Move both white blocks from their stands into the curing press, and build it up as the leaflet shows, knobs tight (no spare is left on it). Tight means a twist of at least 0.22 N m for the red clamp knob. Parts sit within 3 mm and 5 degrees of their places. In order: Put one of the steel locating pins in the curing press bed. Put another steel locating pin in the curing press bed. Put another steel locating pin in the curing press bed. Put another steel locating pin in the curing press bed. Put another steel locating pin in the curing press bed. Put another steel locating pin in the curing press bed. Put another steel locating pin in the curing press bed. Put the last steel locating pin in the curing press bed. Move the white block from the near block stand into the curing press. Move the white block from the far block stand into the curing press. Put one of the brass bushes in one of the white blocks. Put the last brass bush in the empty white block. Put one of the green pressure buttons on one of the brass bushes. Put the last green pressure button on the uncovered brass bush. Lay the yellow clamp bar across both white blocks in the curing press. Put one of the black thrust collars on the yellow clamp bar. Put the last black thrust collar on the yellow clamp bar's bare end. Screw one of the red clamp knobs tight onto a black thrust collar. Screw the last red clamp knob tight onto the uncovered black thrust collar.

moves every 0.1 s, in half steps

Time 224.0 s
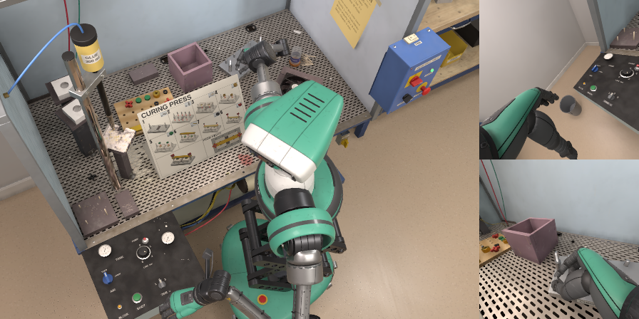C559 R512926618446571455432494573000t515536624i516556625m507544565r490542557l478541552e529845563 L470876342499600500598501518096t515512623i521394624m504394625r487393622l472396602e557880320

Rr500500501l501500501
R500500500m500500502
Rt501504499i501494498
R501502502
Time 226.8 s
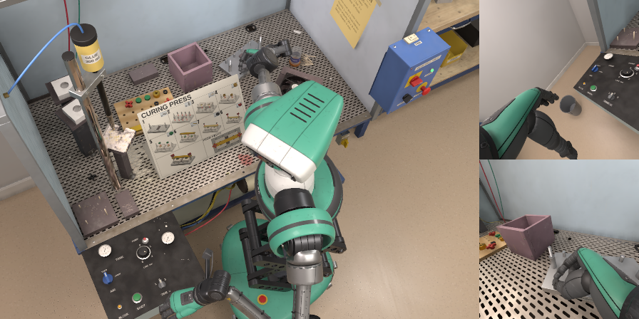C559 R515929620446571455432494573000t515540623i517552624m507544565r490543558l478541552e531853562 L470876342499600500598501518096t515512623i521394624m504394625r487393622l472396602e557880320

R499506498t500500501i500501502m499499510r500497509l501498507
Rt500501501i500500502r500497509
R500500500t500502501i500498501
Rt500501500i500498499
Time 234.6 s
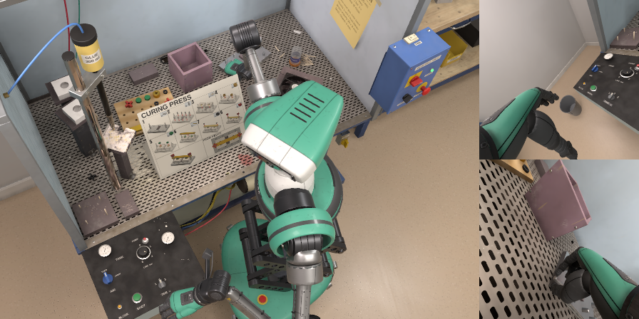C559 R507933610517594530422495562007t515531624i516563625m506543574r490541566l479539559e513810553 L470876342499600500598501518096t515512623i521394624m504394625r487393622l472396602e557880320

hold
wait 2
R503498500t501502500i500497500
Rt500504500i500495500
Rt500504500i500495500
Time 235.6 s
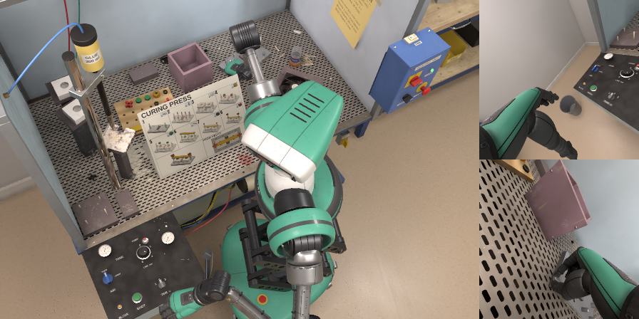C559 R507933610517594530422495562000t515535625i516557626m506543574r490540566l479539559e513810553 L470876342499600500598501518096t515512623i521394624m504394625r487393622l472396602e557880320

Rt501509497i502490496m500500497r500500497l500500497
Rt501510496
R500498500t501512497i502490497m500500497r500500497
R500494500i501490497m500500497r500500497l501501498
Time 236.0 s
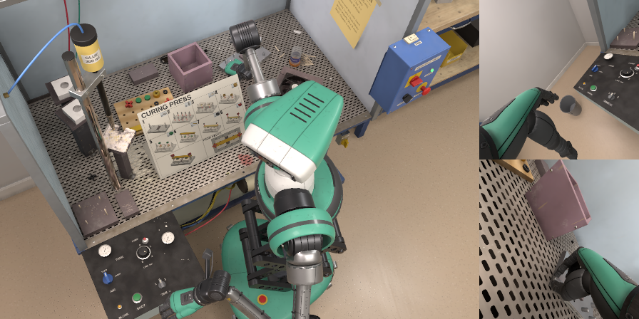C559 R507933610517594530422495562000t515536624i517556626m506543571r491540563l479539556e513810553 L470876342499600500598501518096t515512623i521394624m504394625r487393622l472396602e557880320

R500488500t501510497m500500497l501501498
R500486500497500503500i501489496m500500497r500500497l501501498
R503486500489502509500m500500497r500500497l500500498
R505486503480504516500
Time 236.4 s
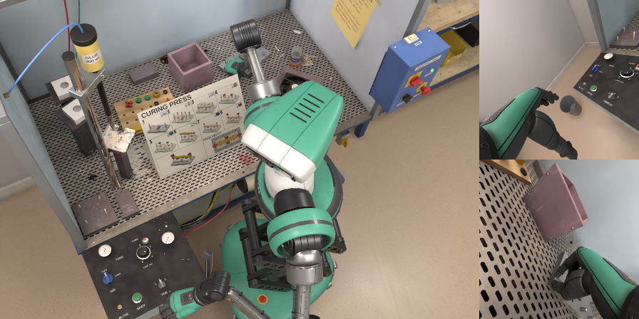C559 R507930610515595527422495562000t515536624i516556626m506544567r491540560l479540554e514808552 L470876342499600500598501518096t515512623i521394624m504394625r487393622l472396602e557880320

R509486505474504521500m500500497r499501497l500500498
R512490506472504523500
R512490508473504524500
R510492510473504524500m500501498r500501499l500501499
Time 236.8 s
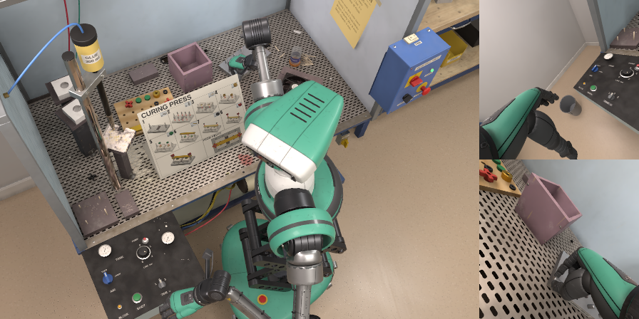C559 R508928610503599511424494565000t515536624i516556626m506544565r490540557l479540552e524807555 L470876342499600500598501518096t515512623i521394624m504394625r487393622l472396602e557880320

R509492511473502524500
R509494511473502524500
R510496512473504524500r500502499
R511496514473504524500
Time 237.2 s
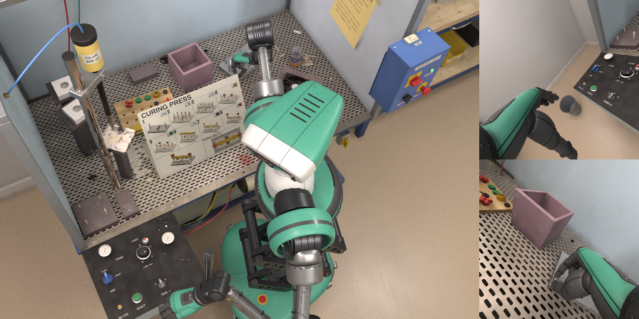C559 R510927612486599493426494567000t515536624i516556626m506545563r490541557l478541551e526813558 L470876342499600500598501518096t515512623i521394624m504394625r487393622l472396602e557880320

R510496515473504524500
R509498514473504524500
R507500515476504525500
R508500517476504525500
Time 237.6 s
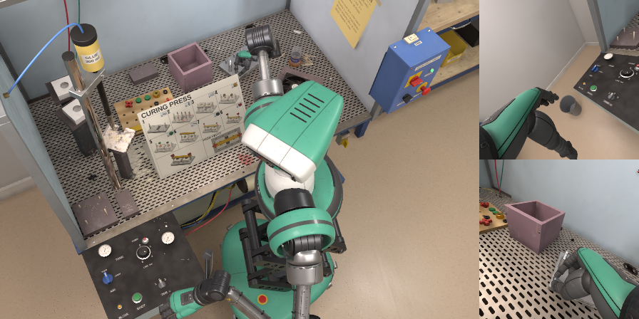C559 R511926614467591474429495571000t515536624i516556626m506545563r490543556l478541551e527823561 L470876342499600500598501518096t515512623i521394624m504394625r487393622l472396602e557880320

R508500517476506525500
R507502515476506527500
R504504515476504527500
R503504513479502525500
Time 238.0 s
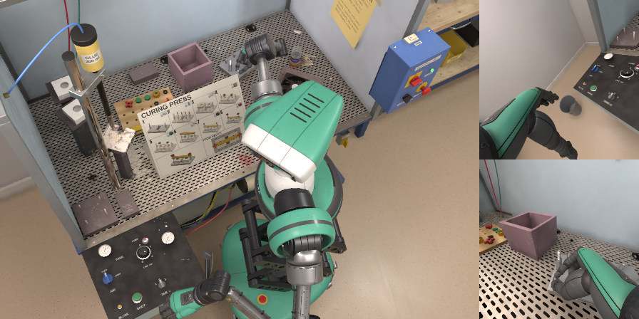C559 R512926617451578461433495574000t515536624i516556626m506545563r490543556l478541551e528838563 L470876342499600500598501518096t515512623i521394624m504394625r487393622l472396602e557880320

R501502507487502516500
hold
R500498500
hold
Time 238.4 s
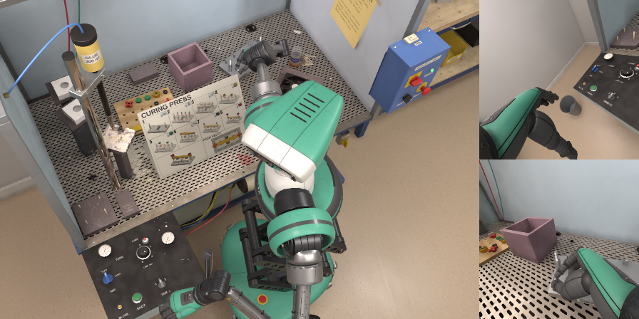C559 R512926618445572457434494575000t515536624i516556626m506545563r490543556l478541551e529845563 L470876342499600500598501518096t515512623i521394624m504394625r487393622l472396602e557880320

hold
hold
R503504500498500501500t501509497i502491497
R504508499497500503500
R503510497495500504500i501492497
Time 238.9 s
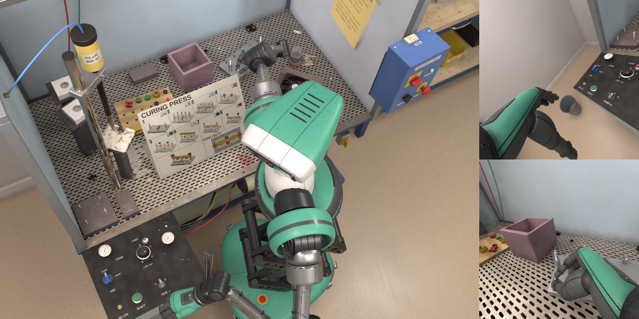C559 R512927618445571456434494575000t515536624i517556626m506545563r490543556l478541551e529847563 L470876342499600500598501518096t515512623i521394624m504394625r487393622l472396602e557880320

R503508500t501508498
R504506502500500503500
R503504503
R503500503i501493498m500500501r500500501
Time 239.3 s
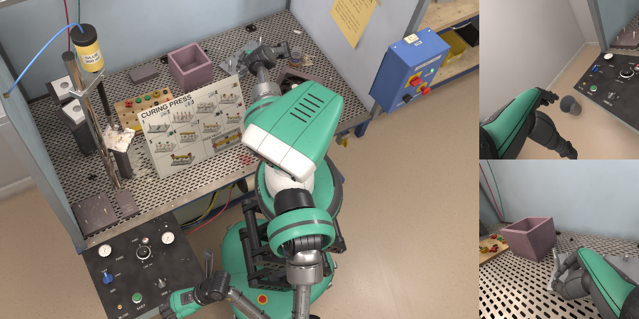C559 R513928618443569455434494575000t515536624i516556626m506545563r490543556l478541551e529850562 L470876342499600500598501518096t515512623i521394624m504394625r487393622l472396602e557880320

R504498505
R505498506
R505500506
R505500506
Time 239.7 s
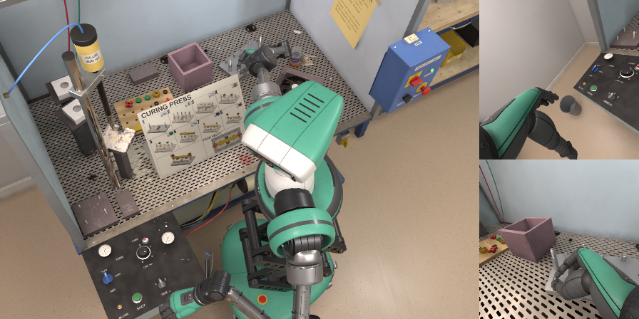C559 R513928619443569455434494575000t515536624i516557626m507545564r490543557l478541551e530852562 L470876342499600500598501518096t515512623i521394624m504394625r487393622l472396602e557880320

R504500505
R504500505
R504500505
hold
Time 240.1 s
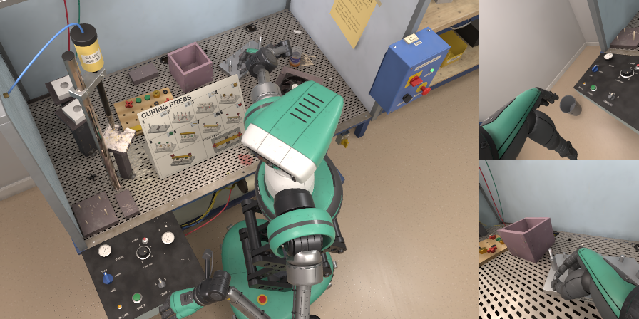C559 R514928620443569455434494575000t516536624i516557626m507545564r490543557l478541551e531854562 L470876342499600500598501518096t515512623i521394624m504394625r487393622l472396602e557880320

hold
Rt499507498l500500501
hold
hold
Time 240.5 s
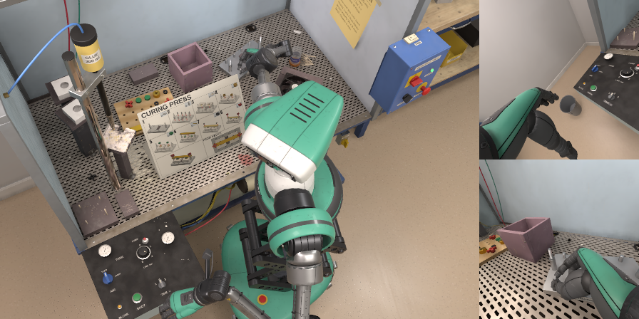C559 R514928620443569455434494575000t516536624i516557626m507545564r490543557l478541552e531854562 L470876342499600500598501518096t515512623i521394624m504394625r487393622l472396602e557880320

R498498501
R498494501
R499492506505500493500
R502492512511502486500
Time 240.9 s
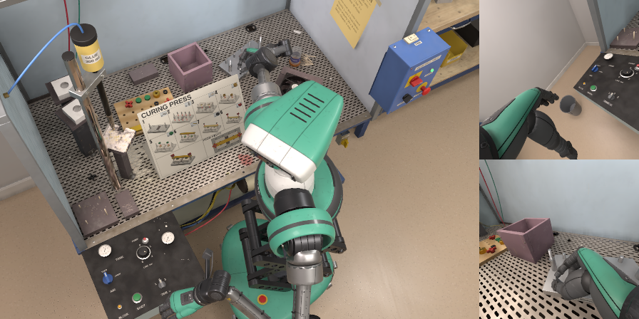C559 R514927620443569456434494575000t515536624i516557626m507545564r490543557l478541552e530852562 L470876342499600500598501518096t515512623i521394624m504394625r487393622l472396602e557880320

R503492523516502482500
R507492531518502481500
R509496536518502481500
R509500539518504481500
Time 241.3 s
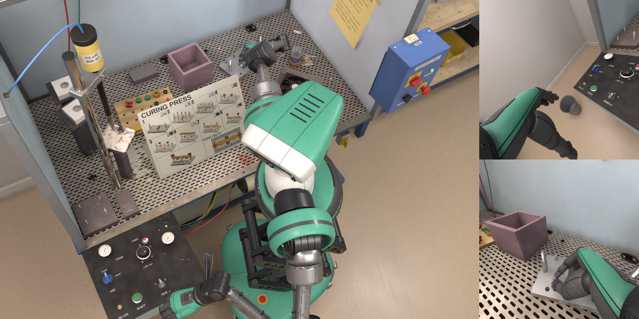C559 R516927627453582466434494575000t514536624i516557626m507545564r490543557l478541552e529845563 L470876342499600500598501518096t515512623i521394624m504394625r487393622l472396602e557880320

R508504535515504483500
R507502528510502487500
R508502517
R508502509
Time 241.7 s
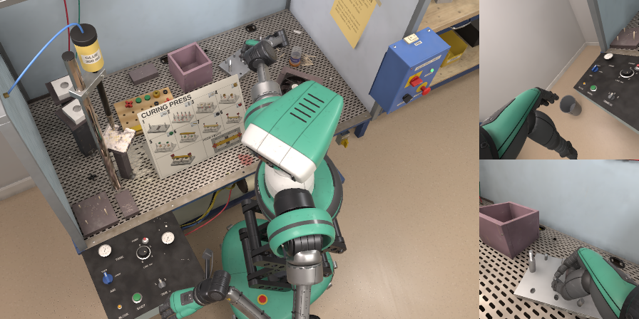C559 R517927633461588472435495576000t514536624i516557626m507545564r490543557l478541552e529846563 L470876342499600500598501518096t515512623i521394624m504394625r487393622l472396602e557880320

R507502505
R504498505
R504498505
R505498506
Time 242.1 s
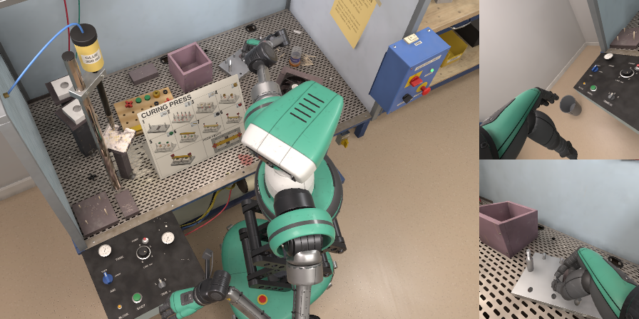C559 R518927633461588473435495576000t515536624i516557626m507545564r490543557l478541552e530848563 L470876342499600500598501518096t515512623i521394624m504394625r487393622l472396602e557880320

R507498505t501507498
R505498503
R504498505
R505500506
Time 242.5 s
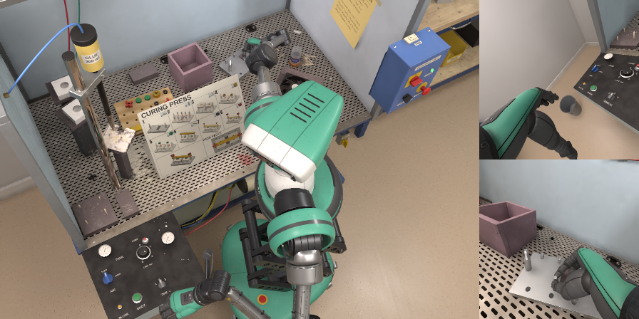C559 R519927635461588473435495576000t515536624i516557626m507545564r490543557l478541552e530849563 L470876342499600500598501518096t515512623i521394624m504394625r487393622l472396602e557880320

hold
R505500503
hold
hold
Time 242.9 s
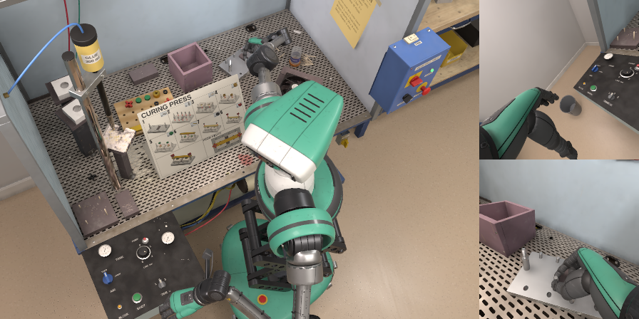C559 R520927635461588472435495576000t515536624i516557626m507545564r490543557l478541552e531851562 L470876342499600500598501518096t515512623i521394624m504394625r487393622l472396602e557880320

hold
R501502502
Rt501506498i501494498
Rt500502499i500498499
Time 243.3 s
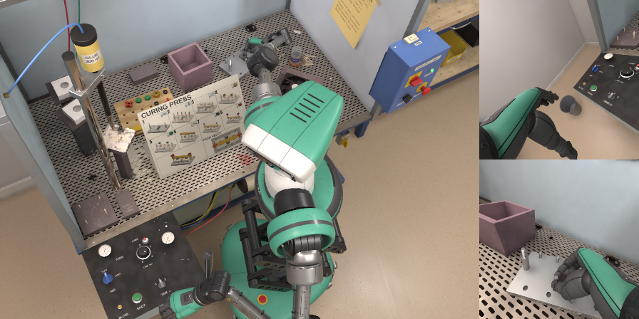C559 R520928635461588473435495576000t515536624i516557626m507545564r490543557l478541552e532852562 L470876342499600500598501518096t515512623i521394624m504394625r487393622l472396602e557880320

Rt500499500i500501500
Rt500499500i500501500
Rt500498500i500502500
Rt500497500i500502500
Rt500494500i499506500m500499501r500499501l500499501
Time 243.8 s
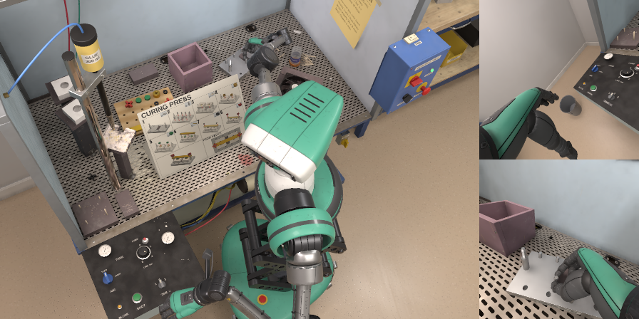C559 R520928635461588473435495576003t515534624i516559626m507545564r490543557l478541552e532852562 L470876342499600500598501518096t515512623i521394624m504394625r487393622l472396602e557880320

R500500500t500496500i499506500m500499505r500498503l500499504
Rm500500505r500498504
Rm500500503r500497504l500500503
Rm500500502r500499505
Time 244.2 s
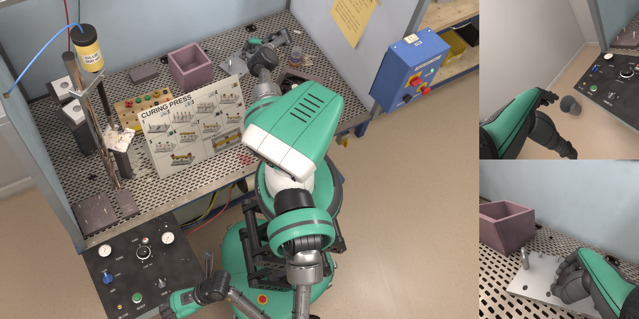C559 R520928635461588473435495576010t515530624i515565626m507544569r490540561l478540556e532852562 L470876342499600500598501518096t515512623i521394624m504394625r487393622l472396602e557880320

R501494502m500500502r500501504l500500502
R501486502502502499500r500501503l501499503
R500480500510502490500m500500502
R496478495518504481500i500499499m500500502
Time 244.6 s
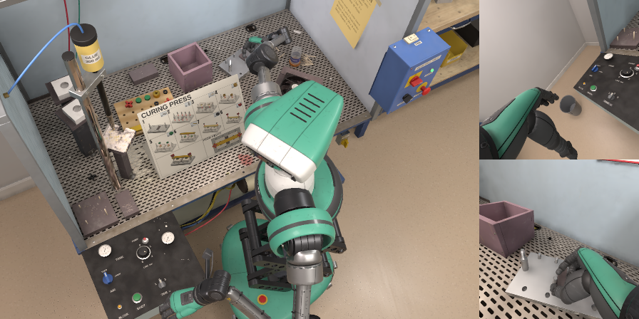C559 R521926636463589475436494576010t515529624i515565626m507544571r490540566l479540559e530847563 L470876342499600500598501518096t515512623i521394624m504394625r487393622l472396602e557880320

R494482492521504475500m499500502e476388496
R495486491521504472500m499500502e480404491
R495492491520502471500m500500502
R495492494521502472500
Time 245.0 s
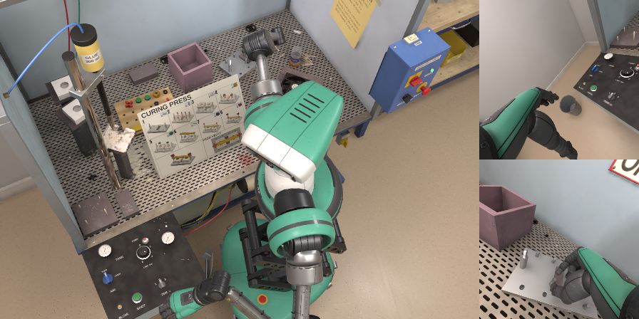C559 R520923635479597490437494577010t515529624i515564625m506544573r490540566l479539559e526827562 L470876342499600500598501518096t515512623i521394624m504394625r487393622l472396602e557879320

R495494494521504472500m500500501
R495492494520504474500
R495494494512502483500
hold
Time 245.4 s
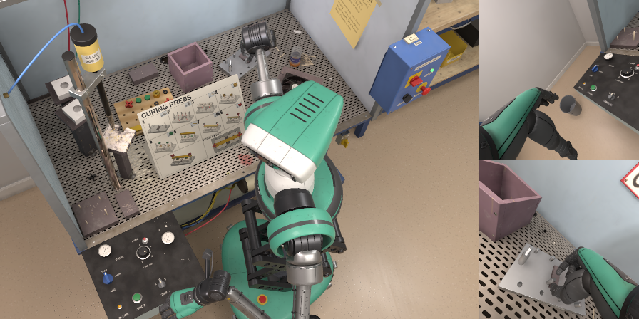C559 R520922634496600503438495578010t515529624i515564625m506544574r490540566l479539559e524817559 L470876342499600500598501518096t515512623i521394624m504394625r487393622l472396602e557880320

hold
R501500502500500500500
hold
hold
hold
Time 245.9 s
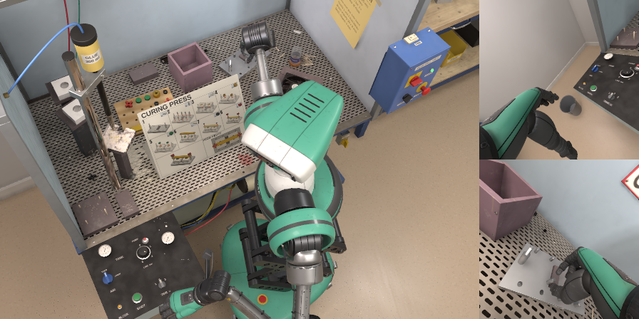C559 R520922634496600503438495578010t515529624i515564625m506544574r490540566l479539559e524817559 L470876342499600500598501518096t515512623i521394624m504394625r487393622l472396602e557880320

R500508503
R498516504
R498522504
R498518501
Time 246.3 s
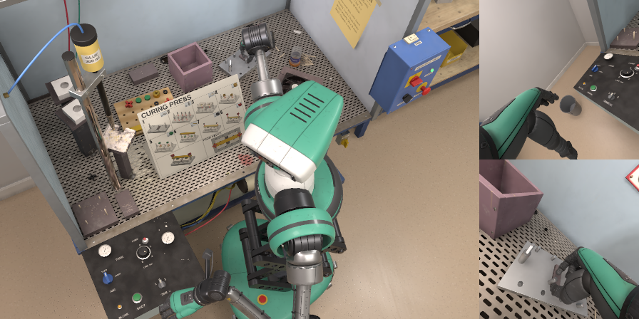C559 R520925635496600503438495578010t515529624i515564625m506544574r490540566l479539559e524819559 L470876342499600500598501518096t515512623i521394624m504394625r487393622l472396602e557880320

R500514500
R500508500
R500504500
hold
hold
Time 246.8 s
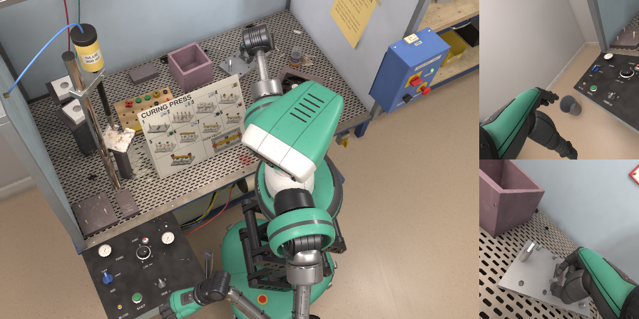C559 R520927635496600503438495578010t515529624i515564625m506544574r490540566l479539559e524821560 L470876342499600500598501518096t515512623i521394624m504394625r487393622l472396602e557880320

Rt500503500i500499500
Rt500505500i500497500
hold
Rt500505500i500497500
Rt500504500i500497500
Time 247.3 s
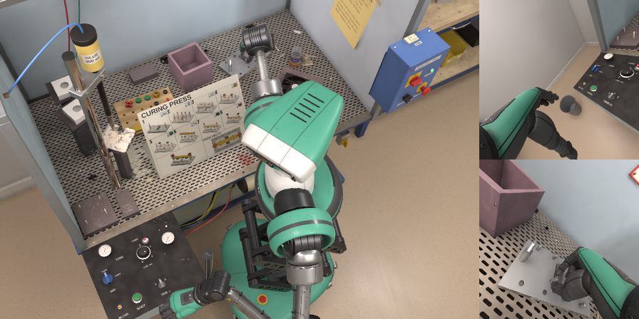C559 R520927635496600503438495578004t515534624i515562625m506544574r490540566l479539559e524821560 L470876342499600500598501518096t515512623i521394624m504394625r487393622l472396602e557880320

Rt500504500i500497500
Rt500504500i500496500
Rt500501500i500501500
Rt501505498i501496498m500500499
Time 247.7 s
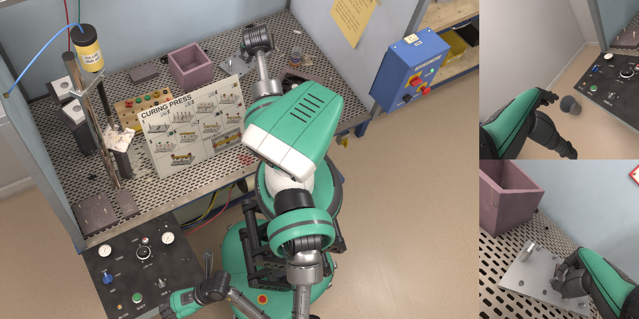C559 R520927635496600503438495578000t515537625i516560626m506544574r490540566l479539559e524821560 L470876342499600500598501518096t515512623i521394624m504394625r487393622l472396602e557880320

Rt501510496i501491497m500500497r500500497l500500498
Rt501512495i502488496
R500498500t501511496m500500497r500500497l501500497
R500496500m500500497r500500497
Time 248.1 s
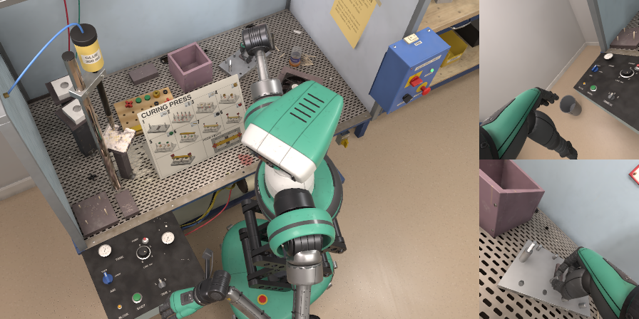C559 R520927635496600503438495578000t515539624i516559625m506544571r491540563l479540557e524821560 L470876342499600500598501518096t515512623i521394624m504394625r487393622l472396602e557880320

R500492500m500500497l501501498
R502488499m500500497r500500497l500500498
R505482491m500500497l500500498
R510480484m500500497r499500497l500500498
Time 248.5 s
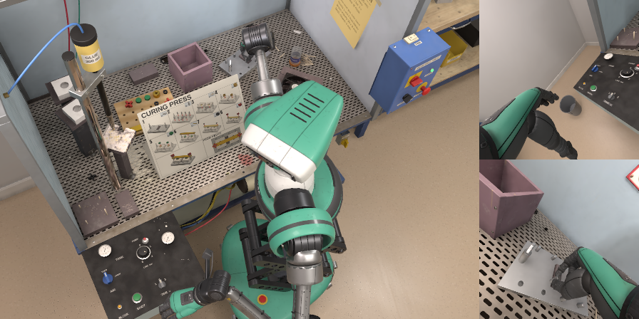C559 R520926634496600503438495578000t515539624i516559625m506544568r491540560l479540554e524819559 L470876342499600500598501518096t515512623i521394624m504394625r487393622l472396602e557880320

R514486479
R512496477m500500497r500501498l500501498
R509506482
R506512488
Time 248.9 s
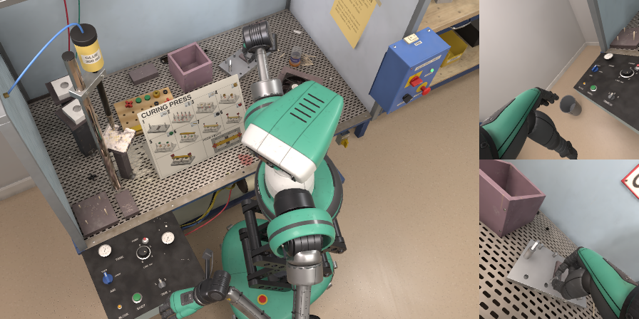C559 R522923630496600504438495578000t515539624i516559625m506544564r490540557l479541552e525815558 L470876342499600500598501518096t515512623i521394624m504394625r487393622l472396602e557880320

Rm500501499r499501499l500501499
R502506499
hold
Rr500502499
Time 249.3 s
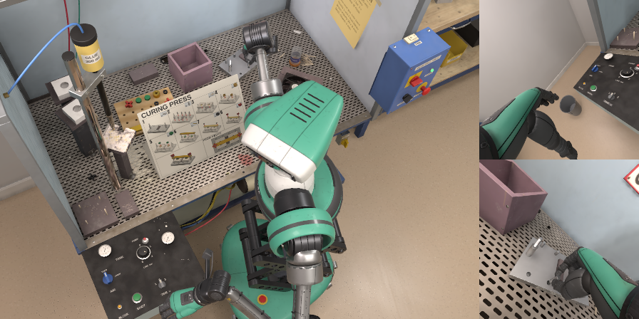C559 R523925629496600503438495578000t515539624i516559625m506545563r490541556l478542551e525816559 L470876342499600500598501518096t515512623i521394624m504394625r487393622l472396602e557880320

R500498500
hold
hold
R502502496
R502504493503500500500
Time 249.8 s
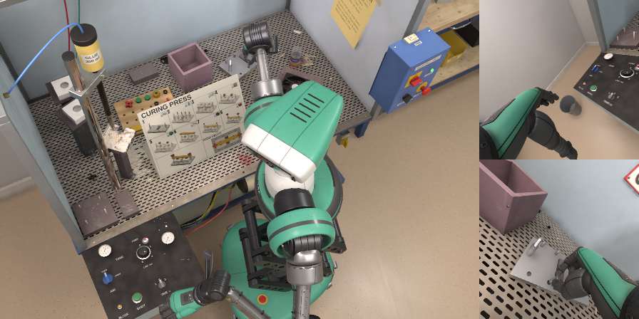C559 R523926629496600504438495578000t515539624i516559625m506545563r490543556l478542551e525816558 L470876342499600500598501518096t515512623i521394624m504394625r487393622l472396602e557880320

R501506494
R500506497
R500508500
R500508503
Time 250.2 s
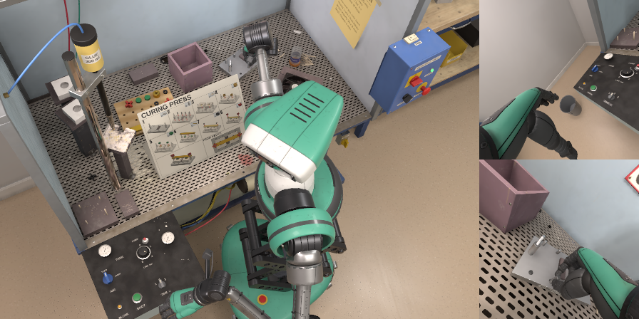C559 R523927628496600505438494578000t515539624i516559625m506545563r490543556l478542551e525816559 L470876342499600500598501518096t515512623i521394624m504394625r487393622l472396602e557880320

R500508503
R501506502
hold
hold
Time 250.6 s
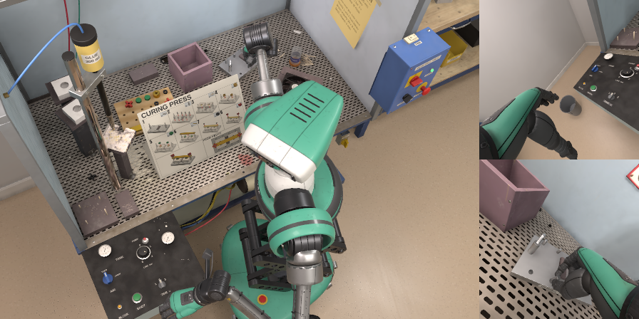C559 R523928629496600505438494578000t515539624i516559625m506545563r490543556l478542551e525818559 L470876342499600500598501518096t515512623i521394624m504394625r487393622l472396602e557880320

R500500500
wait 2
R500504500
R500510500
R500514500
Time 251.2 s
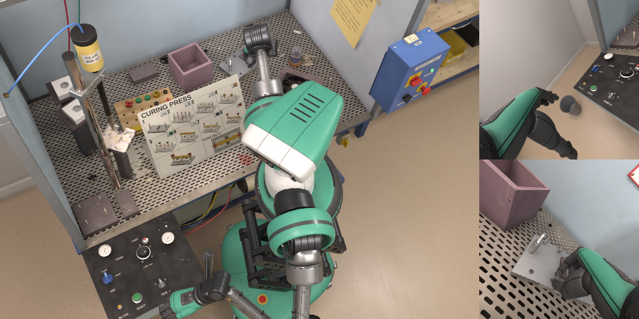C559 R523929629496600505438494578000t515539624i516559625m506545563r490543556l478542551e525819559 L470876342499600500598501518096t515512623i521394624m504394625r487393622l472396602e557880320

R500512500t502508497i501492497
R502508499t500503499i500497499
Rt500499500i500501500
Rt500499500i500501500
